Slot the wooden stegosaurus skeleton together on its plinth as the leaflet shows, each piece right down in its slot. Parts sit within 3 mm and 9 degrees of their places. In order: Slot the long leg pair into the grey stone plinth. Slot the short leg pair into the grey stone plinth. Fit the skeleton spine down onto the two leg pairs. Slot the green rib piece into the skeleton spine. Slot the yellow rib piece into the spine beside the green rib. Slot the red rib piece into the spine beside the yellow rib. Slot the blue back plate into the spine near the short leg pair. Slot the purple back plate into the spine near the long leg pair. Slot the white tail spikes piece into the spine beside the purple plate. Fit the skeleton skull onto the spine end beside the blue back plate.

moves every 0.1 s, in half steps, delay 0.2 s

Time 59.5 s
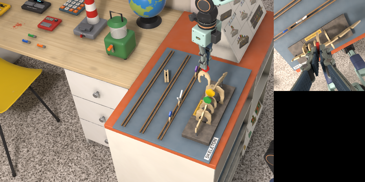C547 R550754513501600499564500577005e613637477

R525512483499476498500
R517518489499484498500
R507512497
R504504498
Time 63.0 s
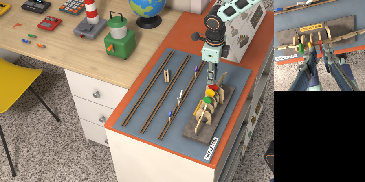C547 R553766509500600500537500593016e610639478

R464520491500462500500
R464524491500462500500
R465526492500464500500
R465524492501464502500
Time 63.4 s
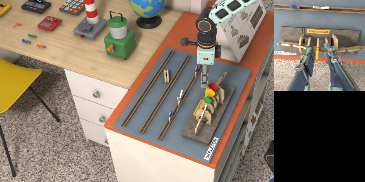C547 R544770506501600500506500600026e604642481

R467524492501464502500
R464524491498464501500
R464526491498464501500
R464526491501464502500
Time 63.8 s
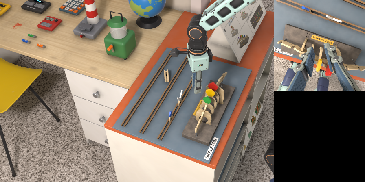C547 R537775505500600500482500598026e597646484

R466524490501464502500
R464524491500462500500
R465524492500464500500
R466524490501464502500
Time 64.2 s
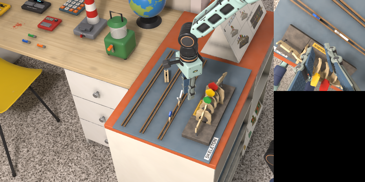C547 R529781502500600500455500589026e590651487

R464526491499464503500
R464526491498464501500
R465524492500464500500
R467524492501464502500
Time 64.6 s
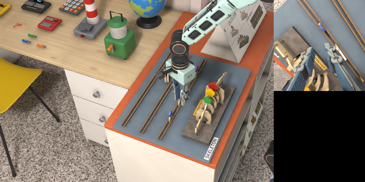C547 R521786501500600499432501573026e584658490

R467524492501466502500
R475518494500476500500
R484510494500484500500
R492504497501490502500
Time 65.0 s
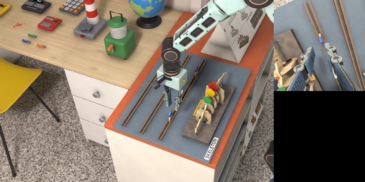C547 R514792499501600500415501553026e578664492

hold
hold
hold
hold
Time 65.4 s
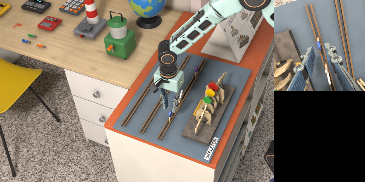C547 R513792498500600500412500547026e578664492

R502518499
R502534499
R502540499
R502536499
